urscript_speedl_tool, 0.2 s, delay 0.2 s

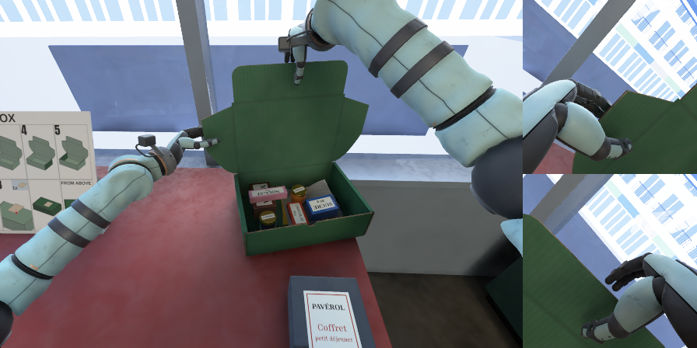R 67 130 534, -8 90 43, -18 -44 88, 56, tips 13 5 105, 18 74 106, 3 74 105. L -117 272 496, 96 -1 29, 29 0 -96, 32, tips 13 -17 104, 17 -62 105, 3 -62 105. Base. Head 2 24. Camera 1281, 0 62 79, 100 1 0

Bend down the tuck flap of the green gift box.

speedl(in_tool([0.001, -0.008, 0.017, 0.00, 0.00, 0.00]), a=5) # right
rq_move(77) # right
set_thumb([0.000, 0.000, 0.000]) # right
set_index([0.000, 0.000, 0.000]) # right
set_middle([0.000, 0.000, 0.000]) # right
speedl(in_tool([0.000, 0.000, 0.000, 0.00, 0.00, 0.00]), a=5) # left
rq_move(153) # left
set_thumb([0.000, 0.000, 0.000]) # left
set_index([0.000, 0.000, 0.000]) # left
set_middle([0.000, 0.000, 0.000]) # left
set_base([0.000, 0.000, 0.00])
set_head([0.00, 0.00])
